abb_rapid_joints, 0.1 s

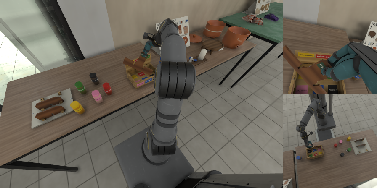R joints 27 9 -10 89 32 56 -12, 493 -187 218, 11 42 -90, 89 -45 -11, 0, tips 14 33 104, 17 44 105, 4 43 105. Torso joints 431. Base. Camera 4 121 595, 52 -30 -80, -50 -86 0
MoveAbsJ [27.5,9.5,-9.6,88.9,32.3,55.9,-12.0], vmax, fine, tool0;
g_MoveTo 0.0;
Set_thumb [14.1,33.1,104.0];
Set_index [17.4,44.5,104.6];
Set_middle [4.0,43.2,104.8];
Set_torso [430.8];
Set_base [0.0,0.0,0.0];

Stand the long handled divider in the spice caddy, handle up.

MoveAbsJ [27.1,10.8,-8.5,87.1,30.5,54.2,-21.7], vmax, fine, tool0;
g_MoveTo 0.2;
Set_thumb [19.8,67.7,82.1];
Set_index [15.8,21.9,91.4];
Set_middle [4.3,29.3,96.3];
